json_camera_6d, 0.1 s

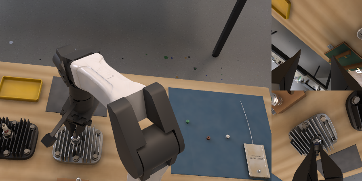R -160 114 837, -13 56 82, -93 -35 9, 11. L -569 -42 816, 11 10 99, -92 39 6, 75. Camera 832, 12 -56 -82
{"right": {"position": [-0.160, 0.114, 0.837], "rotation": [-0.334, 0.752, -0.569, -0.934, -0.346, 0.090], "gripper": 0.011}, "left": {"position": [-0.569, -0.042, 0.816], "rotation": [0.381, 0.915, -0.135, -0.918, 0.392, 0.063], "gripper": 0.075}}

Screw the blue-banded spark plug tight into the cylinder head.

{"right": {"position": [-0.160, 0.113, 0.838], "rotation": [-0.698, 0.537, -0.473, -0.704, -0.636, 0.317], "gripper": 0.006}, "left": {"position": [-0.569, -0.042, 0.816], "rotation": [0.382, 0.914, -0.135, -0.918, 0.392, 0.063], "gripper": 0.075}}
